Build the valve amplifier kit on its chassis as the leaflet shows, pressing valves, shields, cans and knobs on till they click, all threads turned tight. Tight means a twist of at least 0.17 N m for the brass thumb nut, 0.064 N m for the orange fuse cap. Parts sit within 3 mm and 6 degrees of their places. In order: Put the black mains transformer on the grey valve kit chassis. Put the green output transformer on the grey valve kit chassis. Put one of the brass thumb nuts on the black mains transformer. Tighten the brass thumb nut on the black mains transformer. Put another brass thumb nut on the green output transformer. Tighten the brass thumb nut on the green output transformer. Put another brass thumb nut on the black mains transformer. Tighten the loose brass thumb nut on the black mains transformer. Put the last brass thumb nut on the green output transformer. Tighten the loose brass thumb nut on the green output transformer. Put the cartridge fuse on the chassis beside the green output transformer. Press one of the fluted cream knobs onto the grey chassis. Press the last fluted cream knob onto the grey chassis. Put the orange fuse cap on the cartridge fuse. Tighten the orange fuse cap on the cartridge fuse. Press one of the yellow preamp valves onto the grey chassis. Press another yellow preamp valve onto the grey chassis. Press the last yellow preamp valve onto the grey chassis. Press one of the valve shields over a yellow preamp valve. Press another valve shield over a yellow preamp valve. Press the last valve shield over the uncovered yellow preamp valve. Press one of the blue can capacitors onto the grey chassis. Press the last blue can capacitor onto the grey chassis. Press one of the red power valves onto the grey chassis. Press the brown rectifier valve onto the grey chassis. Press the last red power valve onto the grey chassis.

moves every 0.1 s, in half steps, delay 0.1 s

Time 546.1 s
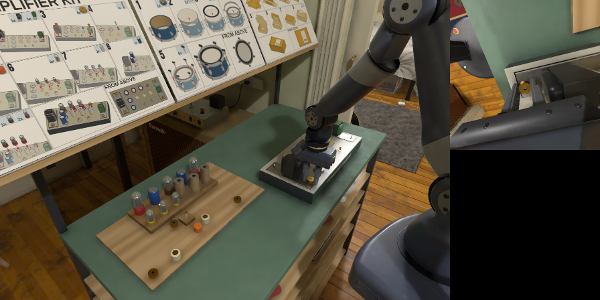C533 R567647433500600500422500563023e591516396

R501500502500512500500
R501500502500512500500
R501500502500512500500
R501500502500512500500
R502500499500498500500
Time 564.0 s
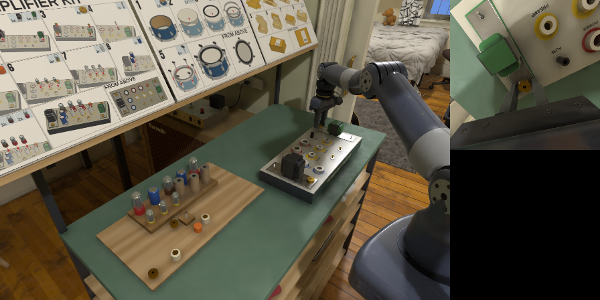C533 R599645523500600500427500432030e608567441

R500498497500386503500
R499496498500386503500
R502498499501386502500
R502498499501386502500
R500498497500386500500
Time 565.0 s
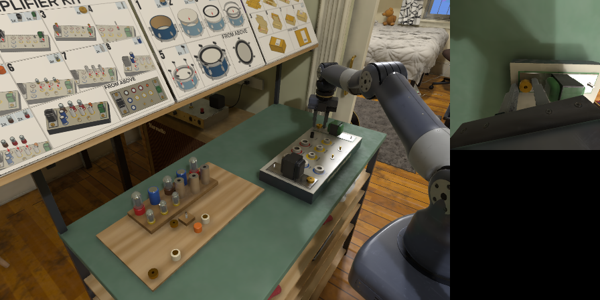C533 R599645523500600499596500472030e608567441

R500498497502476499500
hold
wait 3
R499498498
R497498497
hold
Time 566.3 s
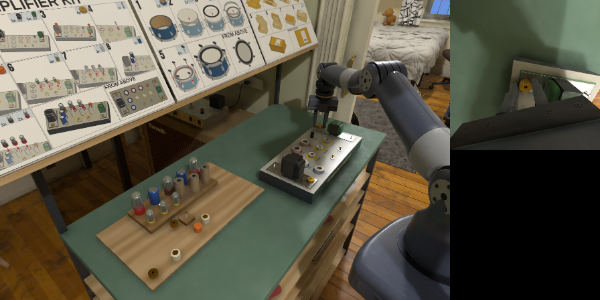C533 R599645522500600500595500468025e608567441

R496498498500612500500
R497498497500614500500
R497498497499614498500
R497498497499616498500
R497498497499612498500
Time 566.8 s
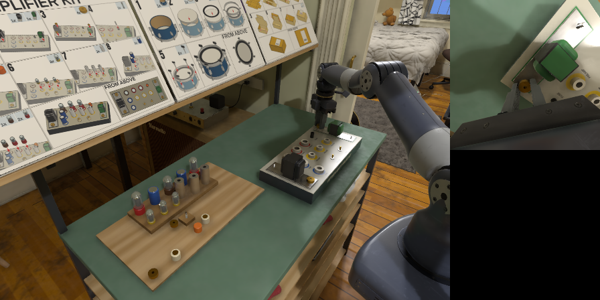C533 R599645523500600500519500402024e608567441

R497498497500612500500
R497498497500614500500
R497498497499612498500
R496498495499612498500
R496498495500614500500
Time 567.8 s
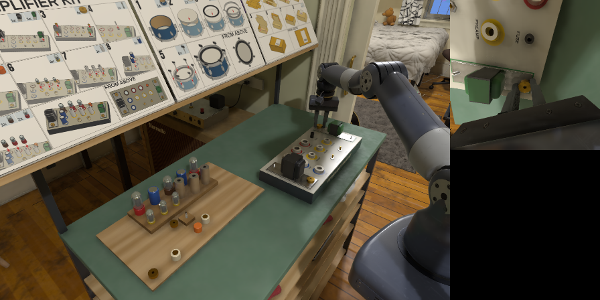C533 R599645523500600500410500543024e608567441

R496500495500614500500
R495500497500614500500
R495500497499612498500
R495500497499612498500
R495500497500612500500
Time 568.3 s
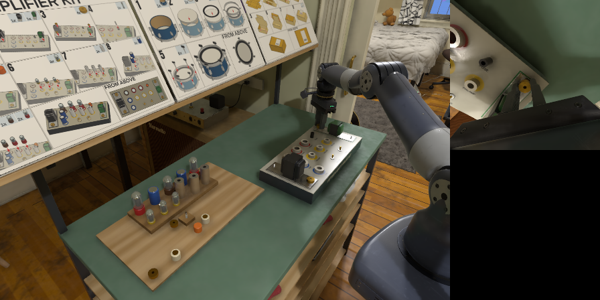C533 R599645523500600500482500598024e608567441

R495500497500612500500
R497500497500614500500
R499500496499612498500
R498500494499614498500
R498500494499604498500
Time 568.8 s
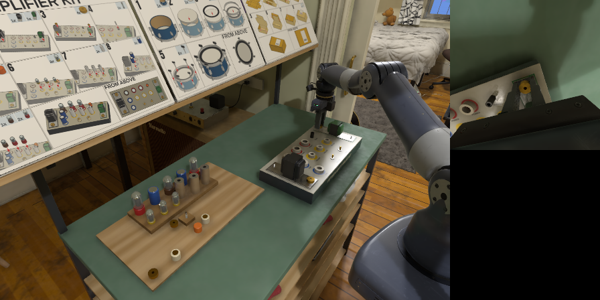C533 R599645523500600500576500565022e608567441

R498500494500566500500
R498500494500526500500
hold
hold
R500498497500500500500
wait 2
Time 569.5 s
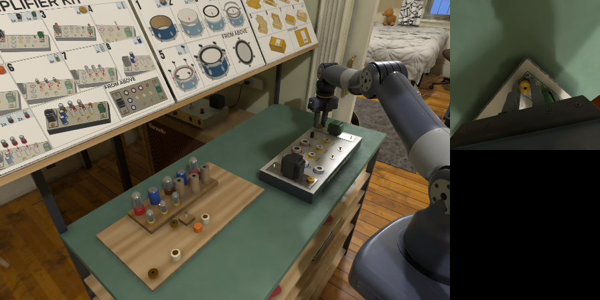C533 R599645523500600500596500529022e608567441

hold
R500498497500500500500
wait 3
R500498497500492500510
R499498496498452501508
R498500494498408501500
R497500497500390500500
R499498498501388502500
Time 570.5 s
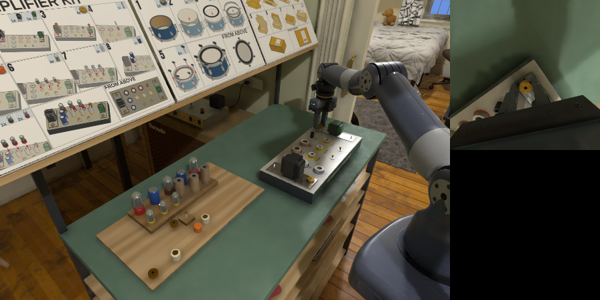C533 R599646522499600499580501559030e608567441

R500496497501388502500
R500498497500388500500
R500498497500386500500
R502500499500386503500
R502498499500386503500
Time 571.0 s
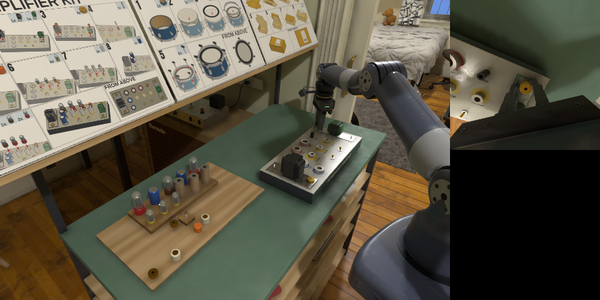C533 R599646522500600500478500598030e608567441

R500498497500386500500
R499498498500388500500
R499498498500386503500
R502500499500388503500
R503498497500386500500
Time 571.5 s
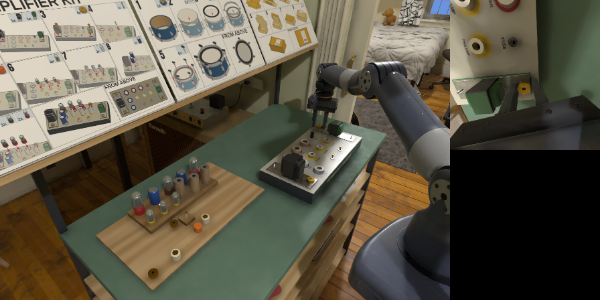C533 R599646522500600500408500539030e608567441

R500498497500388500500
R499498498501388502500
R500498497500388503500
R502496499500386500500
R502498499500388500500
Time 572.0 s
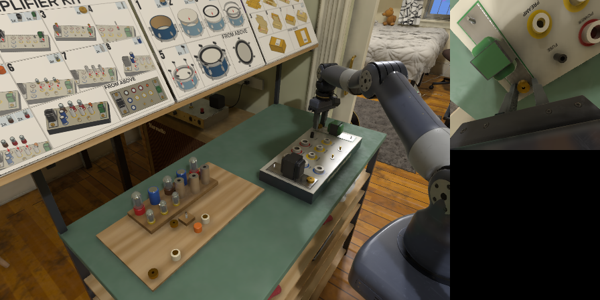C533 R599646522499600500421499439030e608567441

R500498497501386502500
R500498497500386503500
R500498497500388500500
R502500499500388500500
R499498498501386502500
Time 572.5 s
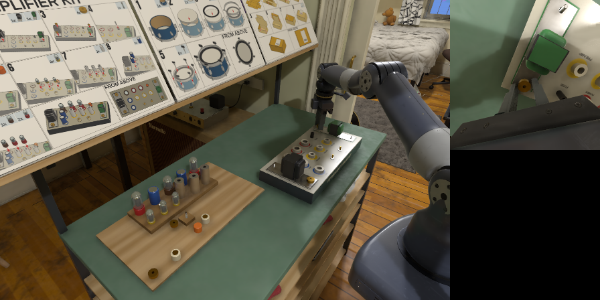C533 R599646522500600500513500401030e608567441

R500498497500388503500
R500498497501386502500
R502498499501388502500
R500498500500396500500
R500498500500434500500
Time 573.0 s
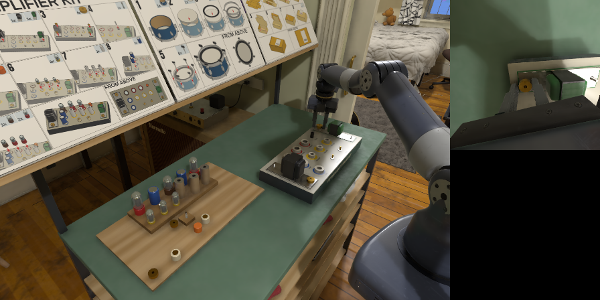C533 R599646522500600500593500463030e608567441

hold
hold
R500498497500500500500
hold
R500498497500508500482
R502498499500548500500
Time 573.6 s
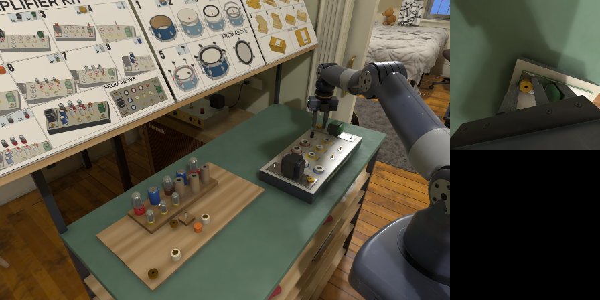C533 R599646522500600500599500490026e608567441

R497498497500588500500
R496498498502610499500
R496498498502614499500
R497498497500614500500
R497498497500612500500
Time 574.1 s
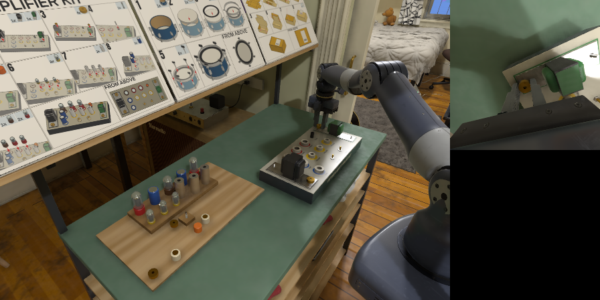C533 R599646523500600500559500419024e608567441

R497498497499616498500
R497498497499614498500
R497498497500614500500
R497498497500614500500
R497498497500616500500
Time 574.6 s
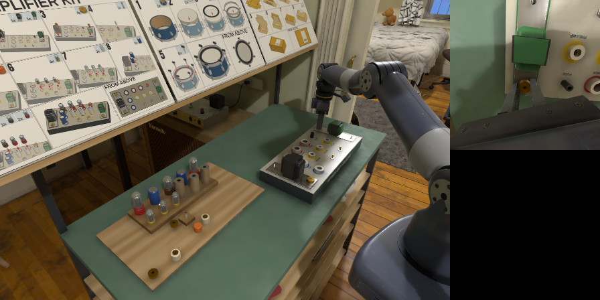C533 R599646523500600500459500409024e608567441

R497498497500614500500
R497498497499616498500
R496500495499614498500
R496500495500614497500
R496500495500614497500
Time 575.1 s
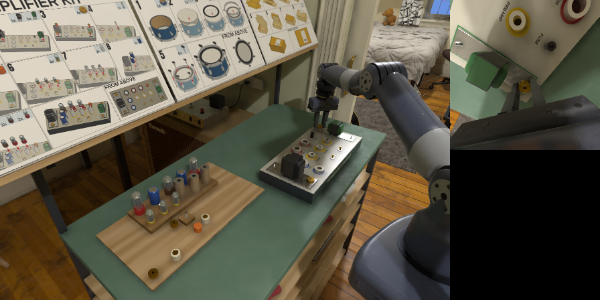C533 R599646523500600500400500491024e608568441

R496498495500614500500
R496498495500614500500
R496498495500614500500
R495498497500614500500
R495498497499614498500
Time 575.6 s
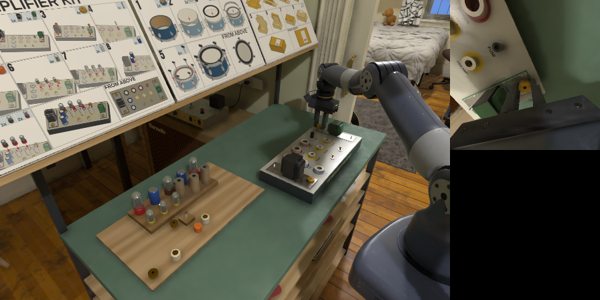C533 R599646523500600500442500582024e608567441

R495500497499614498500
R495500497500614500500
R495500497500616500500
R495500497500614500500
R495500497500614500500
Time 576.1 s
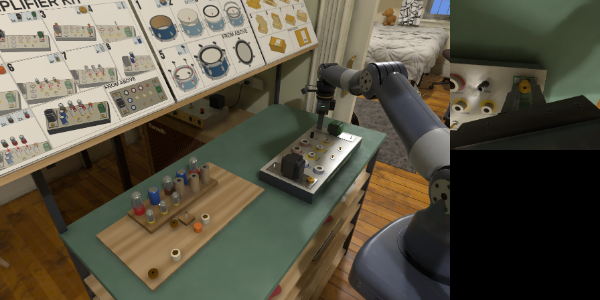C533 R599646523500600500542500591024e608568441

R495500497502616499500
R496500498500608497500
R496500498500566500500
R496498498500526500500
hold
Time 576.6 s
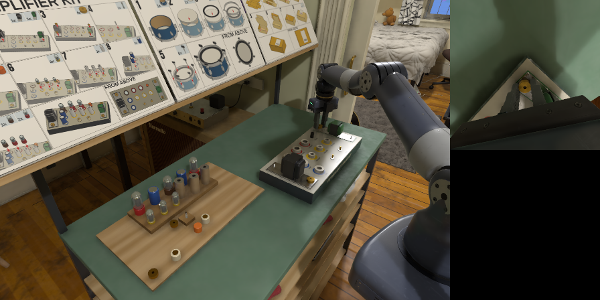C533 R599646522500600499595500530024e608568441

hold
R500498497
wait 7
R500498497500492500510
R499498498501454502506
R496498498501412502500
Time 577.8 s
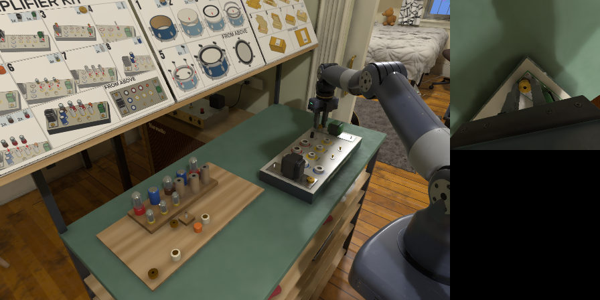C533 R599646522500600499593500536030e608567441

R496498498501392502500
R499500498498388501500
R502498499498388501500
R502498499501388502500
R500496497501388502500
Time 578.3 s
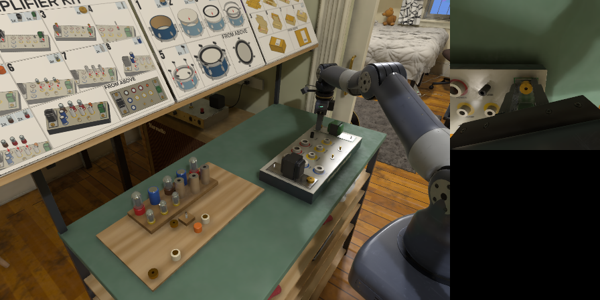C533 R599646522500600499530501596030e608568441

R500498497500386503500
R500500497498386501500
R502500499500388500500
R499498498501386502500
R500498497500388503500
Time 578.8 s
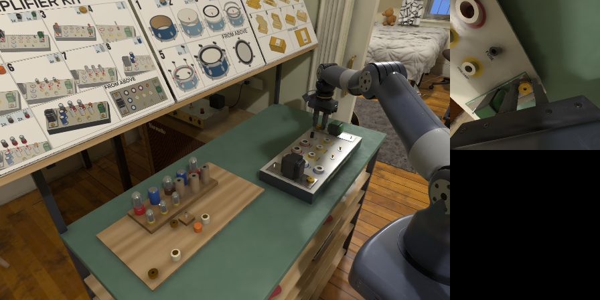C533 R599646522500600500432500573030e608567441

R502498499498388501500
R502498499500386500500
R500498497501388502500
R500496497501388502500
R502498499500386503500
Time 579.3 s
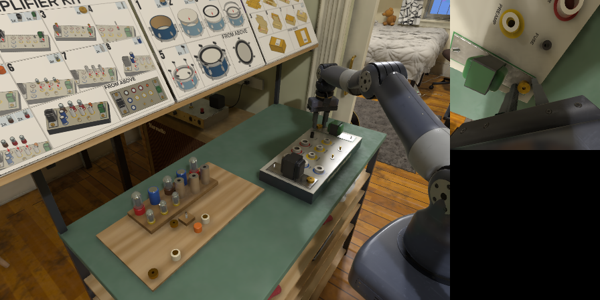C533 R599646522500600500403500478030e608567441

R500498500498386501500
R500500497500388500500
R500498497501388502500
R500498497501388502500
R502498499501388502500
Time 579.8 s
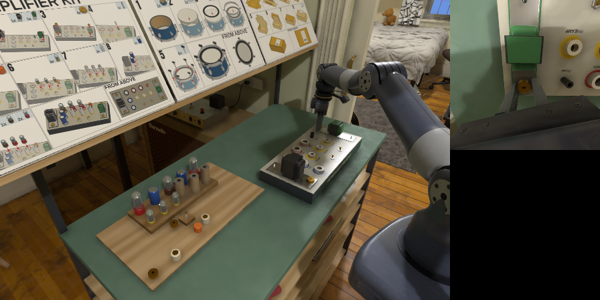C533 R599646522500600500472499404030e608567441

R500498497500386500500
R502498499500386500500
R499500498500386503500
R500498497500388503500
R502498499501386502500
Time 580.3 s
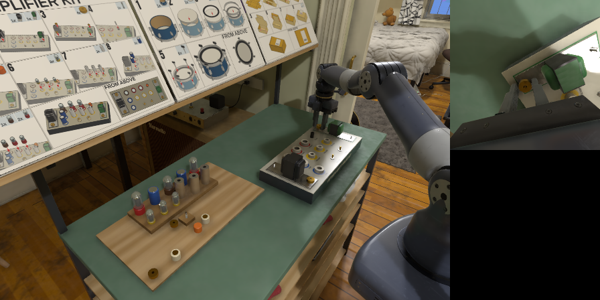C533 R599646522499600499576500435030e608567441

R502498499501394502500
R500498497500432500500
hold
R499498498
hold
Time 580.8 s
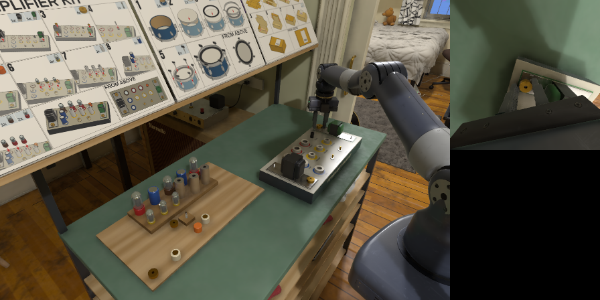C533 R599646522500600500600500491030e608567441

R502498499500508500482
R502498499500546500500
R500498497500588500500
R496498498502608499500
R497498497502614499500
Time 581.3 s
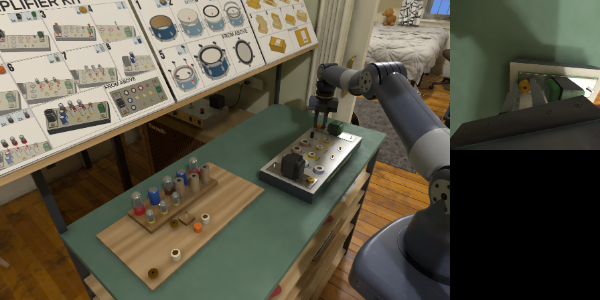C533 R599646522500600499591500460023e608568441

R497498497502614499500
R497498497500614500500
R497498497499614498500
R497498497499614498500
R497498497499614498500
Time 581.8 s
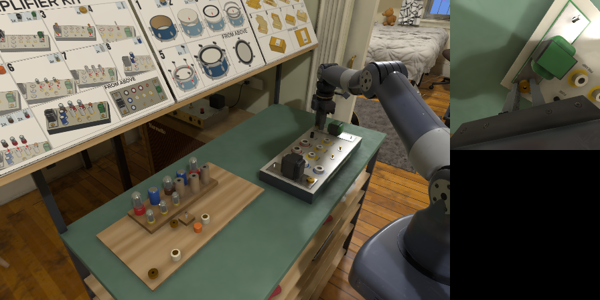C533 R599646523500600500510500400022e608567441

R497498497500614500500
R497498497500614500500
R497498497499614498500
R497498497499616498500
R496498495500614497500
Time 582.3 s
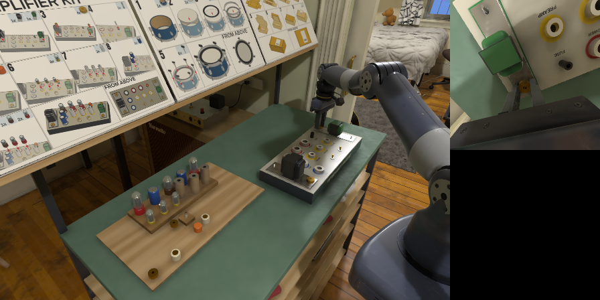C533 R599646523500600500419499442022e608568441

R496498495502614499500
R496498495500614500500
R496498495500614500500
R496498495499614498500
R496498495499614498500
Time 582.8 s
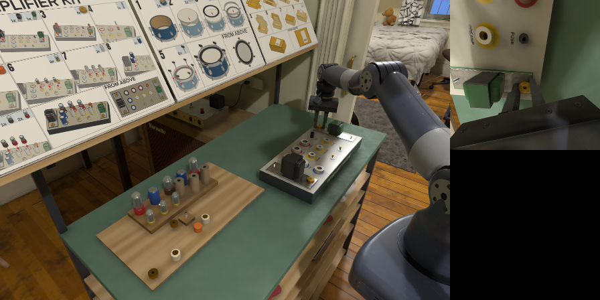C533 R599646523500600500415500552022e608567441

R496498495499612498500
R496498495499614498500
R495498497499616498500
R495498497500612500500
R495498497500614500500
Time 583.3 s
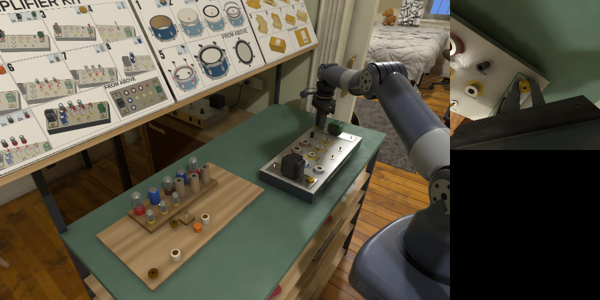C533 R599646523500600500492500600022e608568441

R495500497500614500500
R495500497500616497500
R496500498500614497500
R496500498500604500500
R496500498500568500500
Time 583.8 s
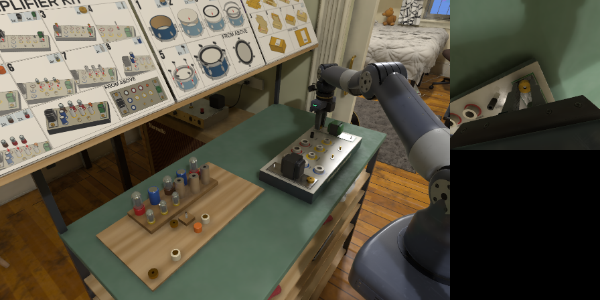C533 R599646522500600499583500556022e608568441

hold
hold
hold
R500498497
hold
hold
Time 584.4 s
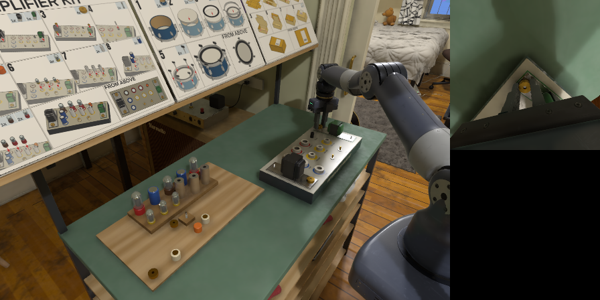C533 R599646522500600499596500530022e608568441

R499498498
R499498498500484500510
R496498498501440502508
R496498498501404502500
R499498498501390502500
R500498497500390500500
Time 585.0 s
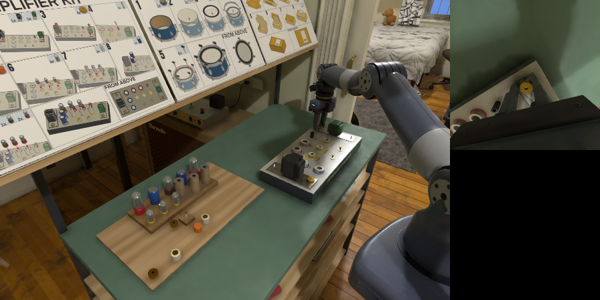C533 R599646523500600500576500564030e608567441

R500498497500388500500
R500498497500388503500
R502498499500388503500
R502500499500390500500
R500500497500388500500
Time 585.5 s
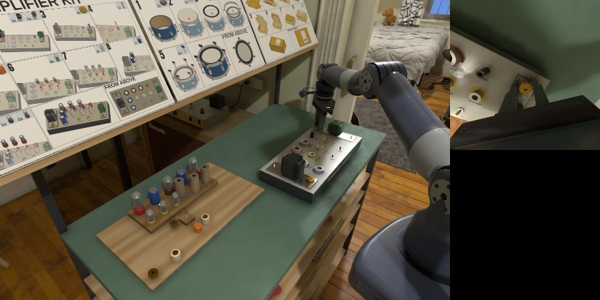C533 R599646522499600500483500599030e608567441

R500498497500388503500
R502496499500388503500
R502498499500388500500
R500500497500388500500
R499498498500388503500
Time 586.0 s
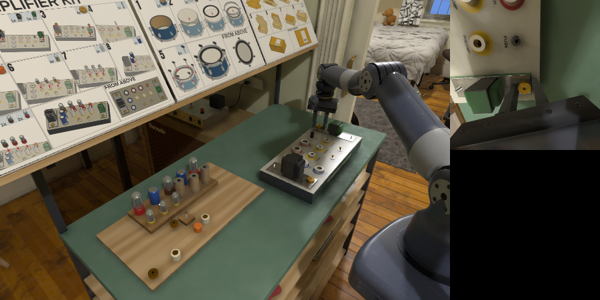C533 R599646522500600500403500525030e608568441

R499498498500388503500
R500498497501388502500
R500498497500388500500
R502498499500388500500
R502500499501388502500
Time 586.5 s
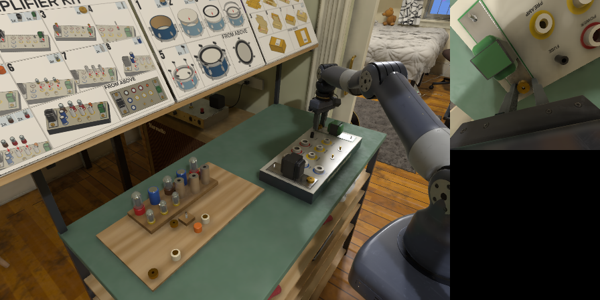C533 R599646522500600500423499436030e608568441

R502498499501388502500
R500496497500390500500
R500498497500390500500
R499498498500388503500
R500498497500388503500
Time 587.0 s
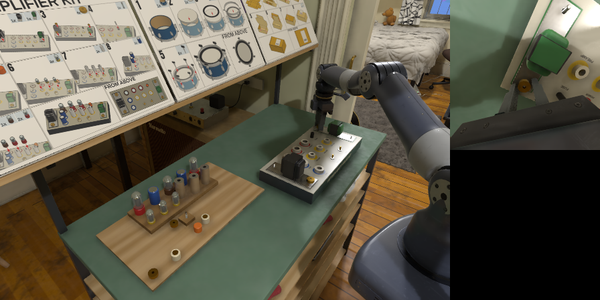C533 R599646522500600500516500401030e608567441

R502498499501388502500
R502498499501404502500
R500498497500450500500
hold
R499498498500498500500
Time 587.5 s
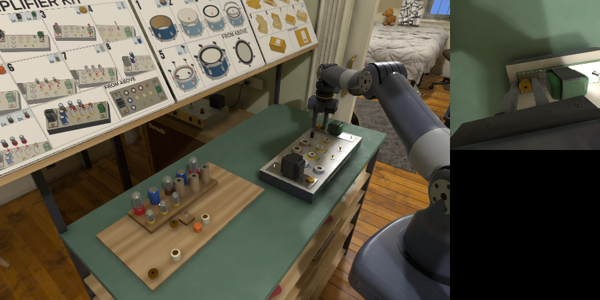C533 R599646522500600500585500448030e608567441

hold
hold
R502498499502546499482
R502498499502590499500
R500498497500606500500
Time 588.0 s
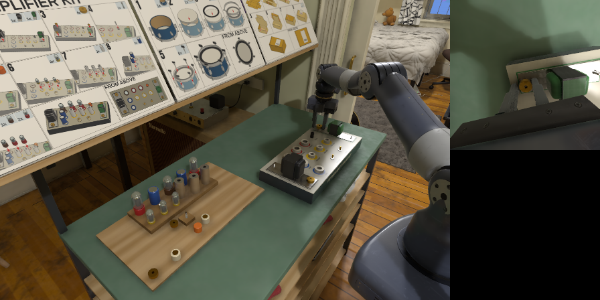C533 R599646522500600500578500438030e608568441

R499498498500606500500
R499498498500608500500
R499498498499608498500
R499498498499606498500
R499498496499606498500
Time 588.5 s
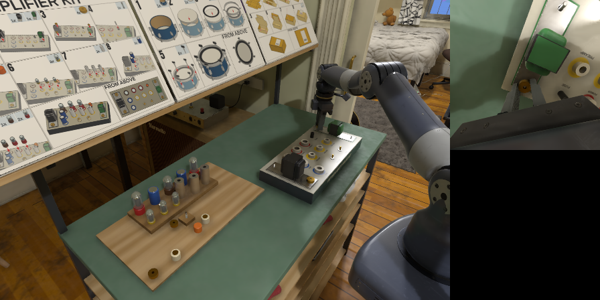C533 R599646523500600500480500402024e608568441

R499498496500608500500
R499498496500608500500
R499498496499608498500
R498498494499606498500
R498498494499606498500
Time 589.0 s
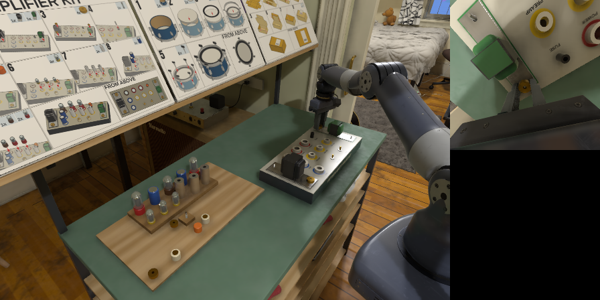C533 R599646523499600500407499464024e608568441

R498498494499608498500
R496498495499608498500
R495498494499602498500
R495498494499578498500
R495498494500548500500
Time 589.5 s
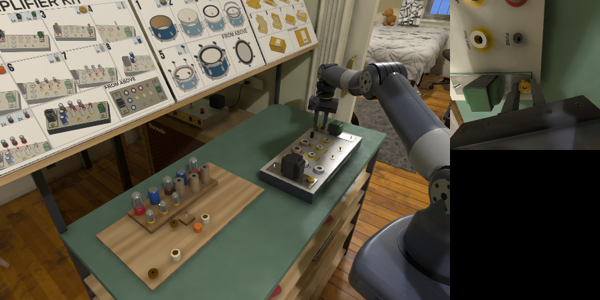C533 R599647523500600500413500549024e608568441

R495498497500536500500
R496498498500532500500
R496498498500524500500
R497498500501516502500
R497498500501512502500
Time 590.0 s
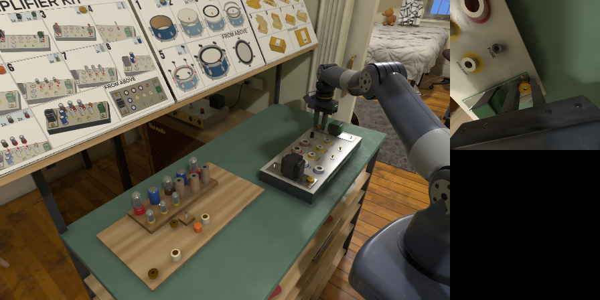C533 R599647522500600499435501576023e608568441

R499498498500510500500
R499498498500510500500
R499498498500510500500
R499498498500518500500
R499498498500526500500
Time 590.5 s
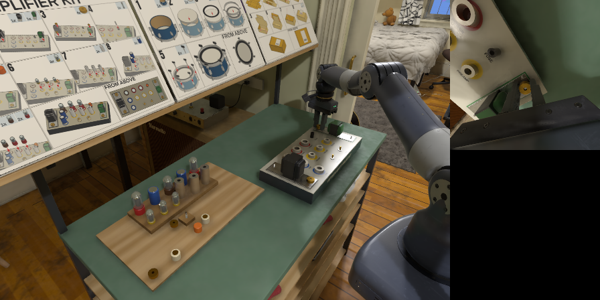C533 R599647522500600499444500583023e608568441

R499498498500532500500
R500498500502532499500
R500498500502526499500
R500498500500518500500
R499498498500514500500
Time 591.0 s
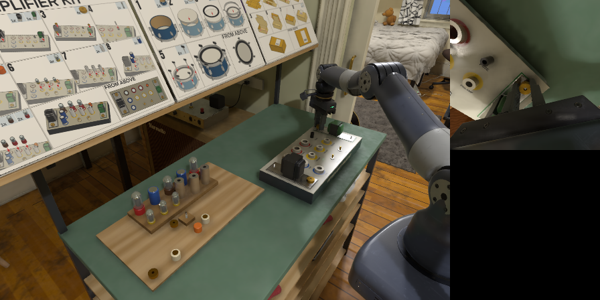C533 R599647522500600500466500594022e608568441

R500498497500496500500
hold
hold
R502498499
hold
R502498499500498500515
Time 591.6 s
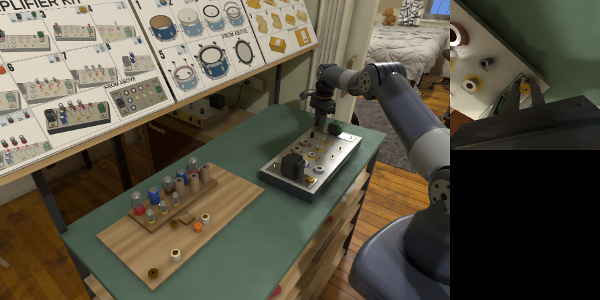C533 R599647522500600499467501595022e608568441

hold
hold
hold
hold
hold
R500492497
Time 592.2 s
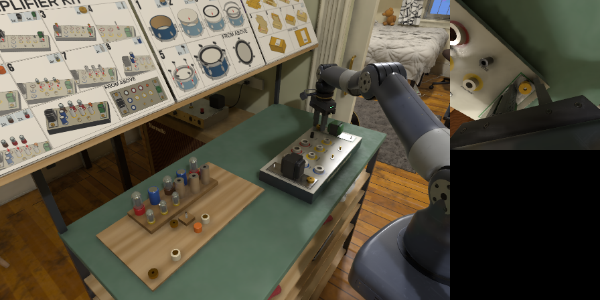C533 R599646522500600499467501594037e608568441

R500482497
R494468492503498500500
R482458481503494500500
R461454462500486500500
R433456436500474500500
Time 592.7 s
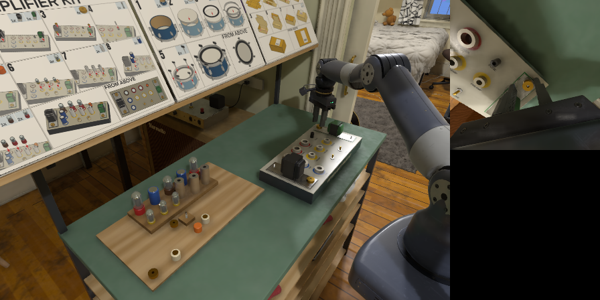C533 R596639520500600501464499593037e607562439

R414464416500468500500
R405472405500464500500
R402482402499464498500
R402488402499464498500
R402494402500464500500
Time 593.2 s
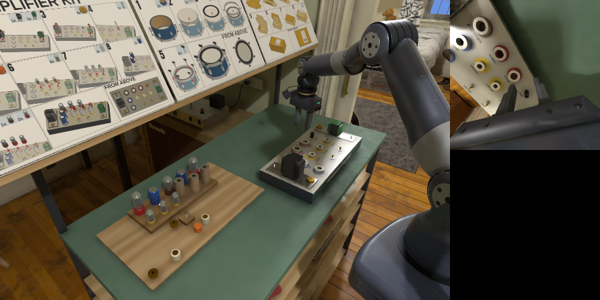C533 R572632497501600501437500578037e596539425

R405496399500464500500
R405498399500464500500
R407500401498464501500
R408502399498464501500
R409506397500464500500
